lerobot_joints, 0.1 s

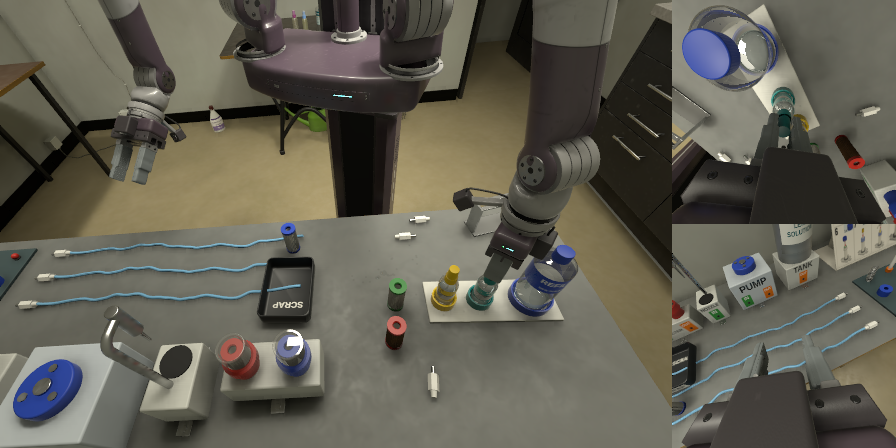R joints 33 16 56 106 -42 -56 2, 456 -299 200, 83 12 -54, 14 -99 -1, 47. L joints 40 33 38 86 2 23 33, 362 441 122, 2 1 -100, 97 -26 2, 17. Torso joints 799. Base. Camera 730 337 596, -58 -32 -75, -41 91 -7
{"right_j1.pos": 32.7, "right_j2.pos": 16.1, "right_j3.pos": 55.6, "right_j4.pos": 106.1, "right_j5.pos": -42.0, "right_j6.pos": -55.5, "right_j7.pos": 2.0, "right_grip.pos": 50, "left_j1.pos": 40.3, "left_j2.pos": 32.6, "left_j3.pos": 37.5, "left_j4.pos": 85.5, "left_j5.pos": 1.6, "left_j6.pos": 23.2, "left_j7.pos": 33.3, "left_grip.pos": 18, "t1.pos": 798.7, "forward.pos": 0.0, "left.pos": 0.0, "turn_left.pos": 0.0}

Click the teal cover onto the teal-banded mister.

{"right_j1.pos": 32.5, "right_j2.pos": 15.9, "right_j3.pos": 55.5, "right_j4.pos": 106.3, "right_j5.pos": -41.8, "right_j6.pos": -55.3, "right_j7.pos": 2.1, "right_grip.pos": 50, "left_j1.pos": 40.2, "left_j2.pos": 34.0, "left_j3.pos": 37.8, "left_j4.pos": 84.8, "left_j5.pos": 1.1, "left_j6.pos": 22.8, "left_j7.pos": 33.8, "left_grip.pos": 0, "t1.pos": 797.9, "forward.pos": 0.0, "left.pos": 0.0, "turn_left.pos": 0.0}
